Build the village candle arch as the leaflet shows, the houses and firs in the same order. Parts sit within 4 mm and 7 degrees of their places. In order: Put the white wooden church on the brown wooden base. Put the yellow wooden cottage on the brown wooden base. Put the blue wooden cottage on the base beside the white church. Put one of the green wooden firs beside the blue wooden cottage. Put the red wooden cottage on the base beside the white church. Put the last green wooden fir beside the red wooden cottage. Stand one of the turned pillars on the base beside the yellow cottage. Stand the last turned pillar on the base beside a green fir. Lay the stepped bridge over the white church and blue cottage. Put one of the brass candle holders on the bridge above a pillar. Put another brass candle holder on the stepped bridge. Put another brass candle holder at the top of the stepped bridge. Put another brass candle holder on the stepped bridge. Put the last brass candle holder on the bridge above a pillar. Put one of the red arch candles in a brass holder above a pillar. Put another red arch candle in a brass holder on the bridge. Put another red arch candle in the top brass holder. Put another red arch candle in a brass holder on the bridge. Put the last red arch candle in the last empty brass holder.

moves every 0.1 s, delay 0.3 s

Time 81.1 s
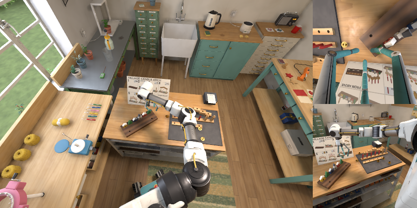C557 R500765415518598495421518558042t500472700i524514700m477514700e556691353

R522510492495486485500
R522513492495486484500
R520515493494486484500
R518518493493486484500
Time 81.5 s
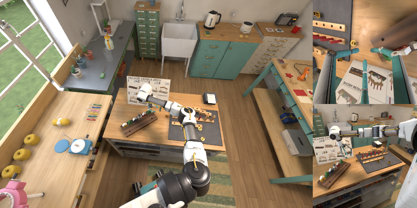C557 R508766412533594496416531545042t500472700i524514700m477514700e555690353

R516520493493487483500
R514523494492487482500
R511525495492488482500
R508526495491488482500
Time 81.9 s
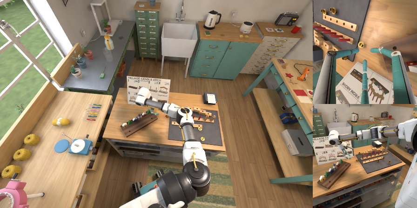C557 R515770411549587496417548529042t500472700i524514700m477514700e551692353

R505526495491489482500
R504523496492490484500
R502515496495493488500
hold
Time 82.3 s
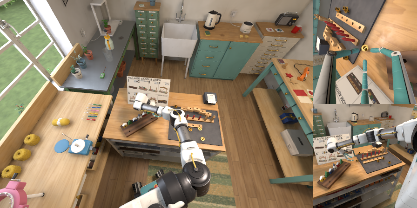C557 R520777409566575496426565513042t500472700i524514700m477514700e540696351

hold
R504501497
hold
hold
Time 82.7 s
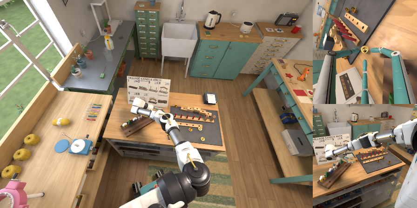C557 R521782409576564497436577502042t500472700i524514700m477514700e526700346

R507503496
R511506496
R516510496
R518512497
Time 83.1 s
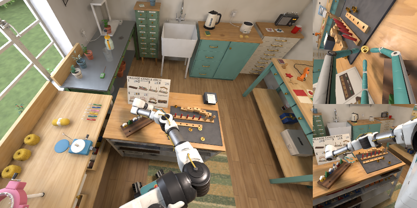C556 R521782409577564498436577502042t500472700i524514700m477514700e525701346

R518512497
R516511497
R511507497
hold
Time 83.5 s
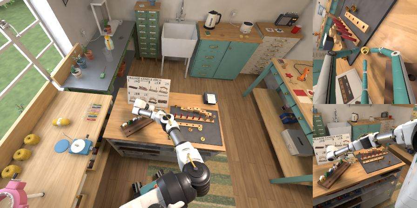C556 R525784409577564498436577502042t500472700i524514700m477514700e528702346

hold
R503500497
hold
hold
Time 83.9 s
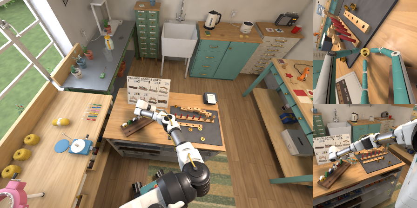C556 R528787409577564498436577502042t500472700i524514700m477514700e530703346

R504500497
R506501497
R507502497
R508503497
R506503497
R505502497
hold
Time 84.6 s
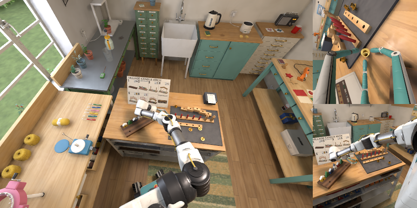C556 R529787409577564498436577502042t500472700i524514700m477514700e531703346

hold
hold
hold
hold
